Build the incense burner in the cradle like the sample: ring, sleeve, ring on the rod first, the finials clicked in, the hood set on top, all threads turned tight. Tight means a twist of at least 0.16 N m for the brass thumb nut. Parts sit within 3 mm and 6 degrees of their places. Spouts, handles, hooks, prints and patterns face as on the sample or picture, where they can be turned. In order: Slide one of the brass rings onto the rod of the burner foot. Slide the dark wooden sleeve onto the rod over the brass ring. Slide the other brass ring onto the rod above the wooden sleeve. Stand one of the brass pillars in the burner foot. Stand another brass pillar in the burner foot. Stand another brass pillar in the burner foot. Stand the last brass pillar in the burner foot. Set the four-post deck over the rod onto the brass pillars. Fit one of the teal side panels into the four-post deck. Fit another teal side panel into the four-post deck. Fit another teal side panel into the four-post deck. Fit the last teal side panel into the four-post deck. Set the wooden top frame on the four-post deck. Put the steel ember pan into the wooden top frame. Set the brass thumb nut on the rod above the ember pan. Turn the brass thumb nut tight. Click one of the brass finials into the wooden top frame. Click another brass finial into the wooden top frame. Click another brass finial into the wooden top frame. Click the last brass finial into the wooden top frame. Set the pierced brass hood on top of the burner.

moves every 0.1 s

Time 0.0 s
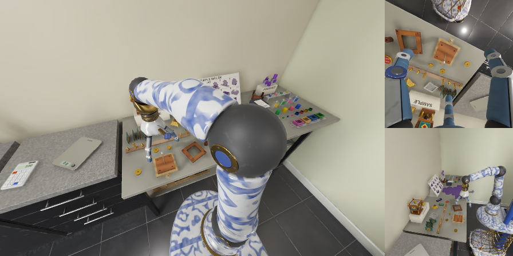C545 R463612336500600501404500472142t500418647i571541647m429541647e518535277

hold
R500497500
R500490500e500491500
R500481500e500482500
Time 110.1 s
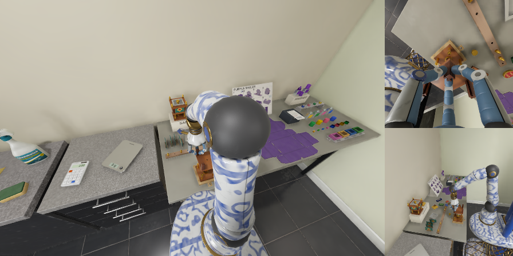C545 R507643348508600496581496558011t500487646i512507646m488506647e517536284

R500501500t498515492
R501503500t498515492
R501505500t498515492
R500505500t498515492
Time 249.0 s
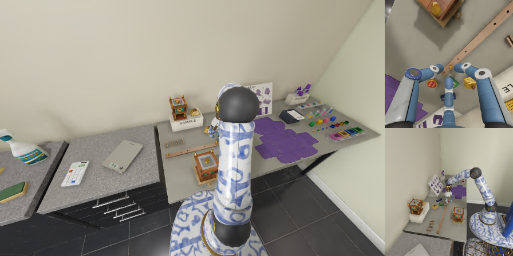C545 R539653384499600499450500587025t500479647i518510647m482510646e527549315

R514549538501497499500
R512550529
R507540516
R503527506
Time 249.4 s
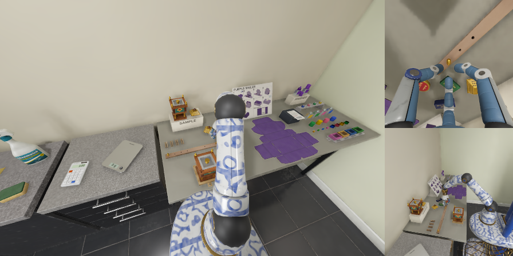C545 R544672396500600499448501585025t500479647i518510647m482510646e529563331

R500515501
R500508500
hold
hold
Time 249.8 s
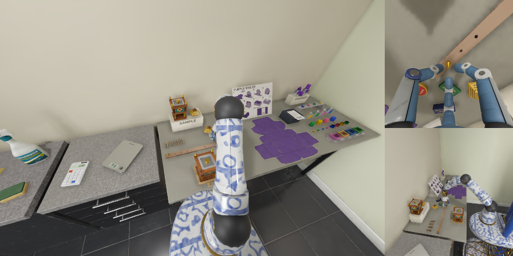C545 R544676397500600500448500585025t500479647i518510647m482510646e529565332

hold
hold
hold
R501508499
R501517499t500503500i497499500m502499500
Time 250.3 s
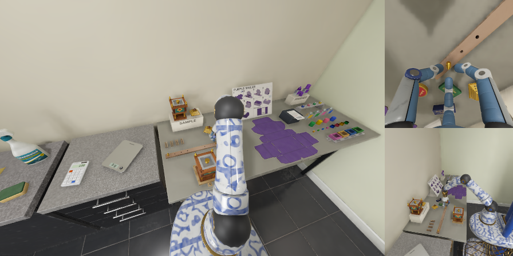C545 R544678397500600500448500585025t500479647i518510647m482510646e530565333

R501520499t500505500i496498500m504498500
R500518500t500505500i496498500
R500510500t500505500i495497500m504498500
R500504500t500505500i495497500m504498500
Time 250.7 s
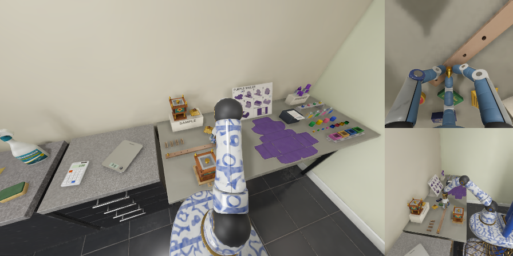C545 R544684397500600500448500585015t500485647i514508647m486508646e530569335

Rt500505500m504498500
Rt500505500i495497500m504498500
Rt500500499i500499500m504497500
Rt500505497i493496496m506496497
R500498500t500516491i480488486m519489487
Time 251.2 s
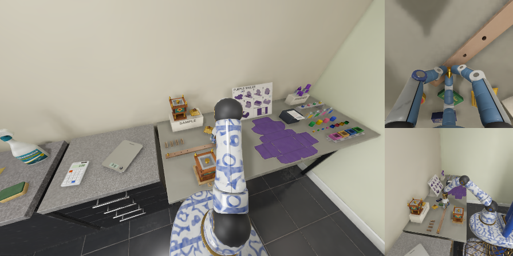C545 R544684397500600500448500585009t500487647i512507647m489506647e530569335

R500490500t500525484i470483475m528484476
R500478498500499500500t500519489i476486483m522488484
R499463493t500514492i482489488m516491489
R498451486500499500500t500513493i483489489
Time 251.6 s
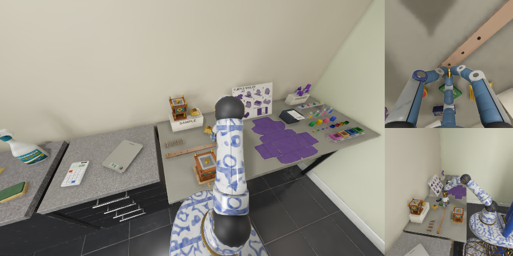C545 R544676395500600500447500585005t500490646i509506646m491505646e530564331

R497448475500499500500
R496452464500498500500
R495460454499497500500
R494468448499496500500
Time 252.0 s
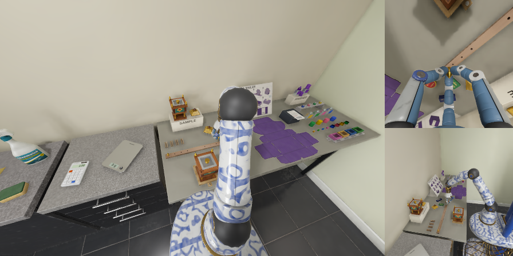C545 R543656382500600501445499583005t500490646i510506646m491505646e529548314

R493475443499497501500
R492480441499497501500
R492484440498497500500
R492486442
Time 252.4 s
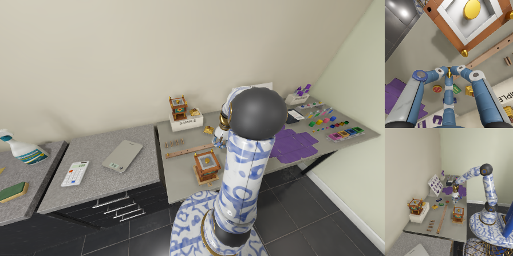C545 R539647358500600501441499581005t500490646i510506646m491505646e529538291

R493489449498499500500
R495491457499499500500
R495494464
R496498469499499500500
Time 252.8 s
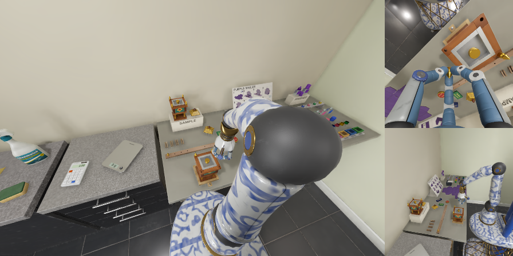C545 R537643340500600501440499580005t500490646i510506646m491505646e530534272

R497505479
R499510489i483489488
R499509496
R500504498
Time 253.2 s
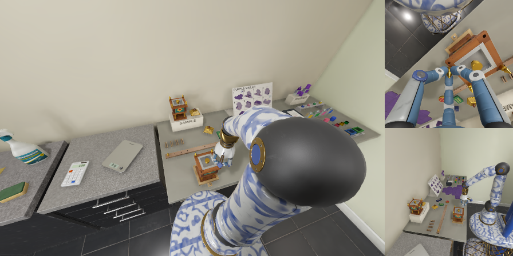C545 R536646333500600500440500580005t500490646i510506646m491505646e530534268

R500501499
hold
hold
R500500500
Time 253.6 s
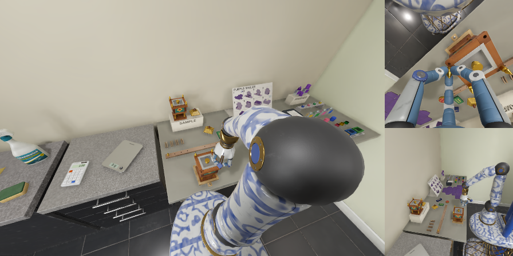C545 R536646333500600500440500580005t500490646i510506646m491505646e530534269

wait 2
R500501500
R500503500499500501500
R500505500
R500506500
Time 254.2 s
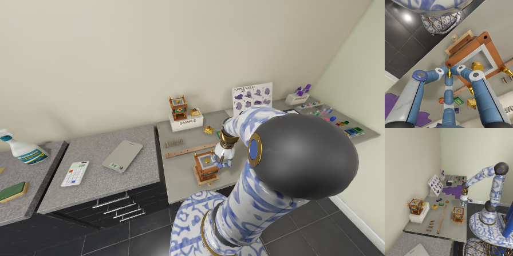C545 R536648333499600499440500580005t500490646i510506646m491505646e530534270

R500506500499500500500
R500505500
R500505500
R500505500
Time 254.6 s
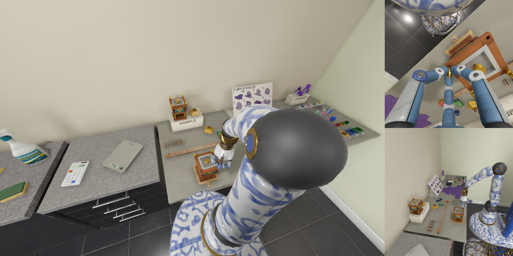C545 R536650333499600498440501580005t500490646i510506646m491505646e530534273

R500504500
R500503500
R500503500
R500502500
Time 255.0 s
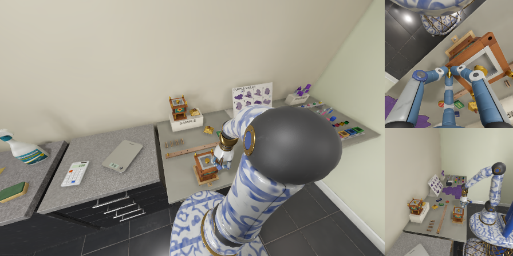C545 R536652333499600498440501580005t500490646i510506646m491505646e530534274

hold
R500500500
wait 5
Ri483488488
hold
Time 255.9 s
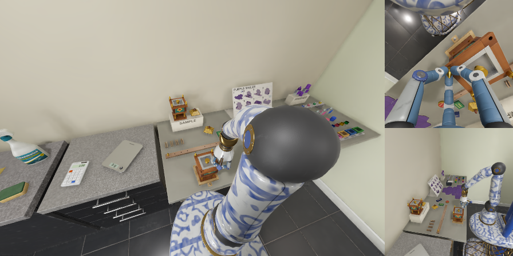C545 R536652333499600498440501580005t500490646i510506646m491505646e530534274

hold
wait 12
R500502500
R500504500501500501500
R500505500
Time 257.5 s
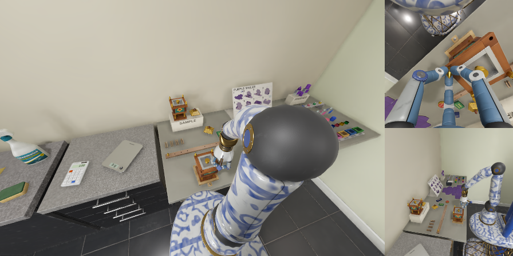C545 R536652333498600499440500580005t500490646i510505646m491505645e530534275

R500506500t501509496i488491492m511493493
R499508500t500505498i493494495m505496497
R499510500t500504498i494495496m504497498
R499511500t500505498i493496497m505497498
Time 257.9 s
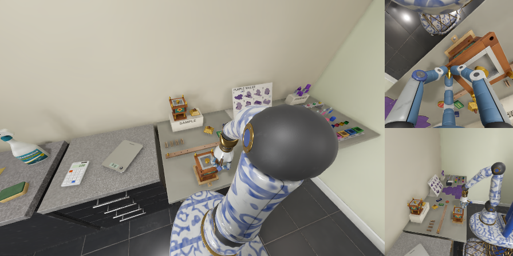C545 R536653334498600499440499580007t500488646i511506646m490506645e530534276

R500512500t500507497i492496496m507496497
R500512500t500508497i490495496m508496496
Rt500509496i489494495m509495495
Rt500510496i488494495m510494495
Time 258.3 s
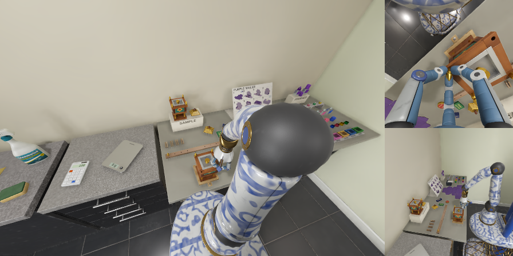C545 R536654334498600499440499580008t500488646i511506645m490506645e530534277

Ri487493494m511494495
Rt500511495i486492493m512493494
R500510500t500512494i485492492m513492493
R499512500
Rt500513494i483491491m515491492
Rt500514493i483490490m516491491
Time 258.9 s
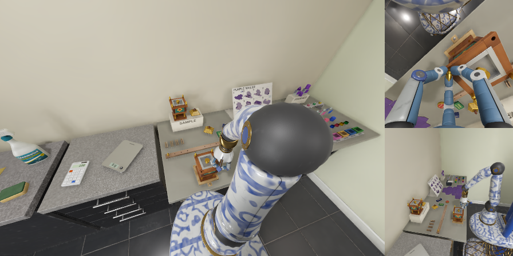C545 R536654334498600500440499580007t500489646i510506645m490505644e530534277

Rt500515493i482490490m517491491
Rt500516492i481489489m518490490
R500510500t500517491i480489488m519490489
R500504500i479488487m520489488
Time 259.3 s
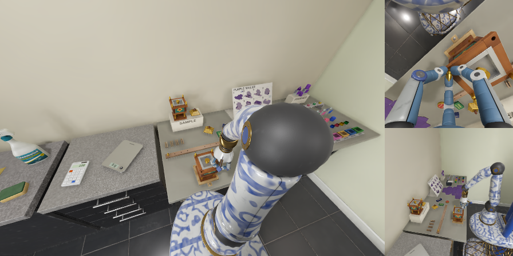C545 R536654334498600500440499580007t500489646i510506645m490506644e530534277

R500497500t500518490i478488486m520488487
R500497500t500519490i477487485m522487486
Rt500520489i476486483m523487484
R500499500t500520488i475485482m524486483
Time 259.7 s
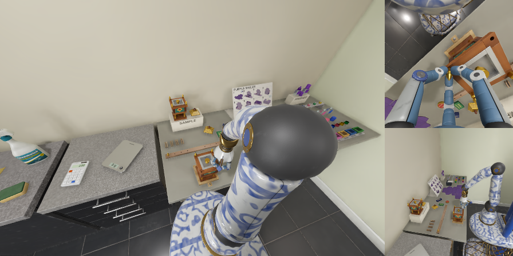C545 R536653333498600499440500580007t500489646i510506646m490506645e530534275

Rt500521487i474485481m525486481
Rt500516491i480488487m520489487
Rt500506497i493496496m507496496
Rt500499500i501500500m499500500
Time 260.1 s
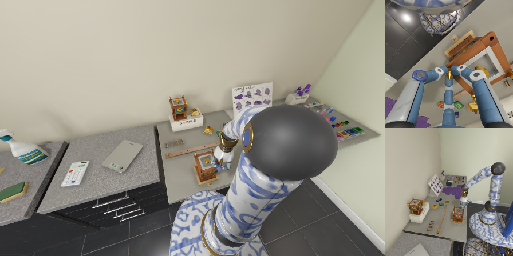C545 R536653333498600499440499580008t500488646i511506646m490506646e530534275

Rt500499500i501501500m499501500
Rt500498500i501501500m499501500
Rt500498499i501501499m498501499
Rt500497499i502501499m497501499
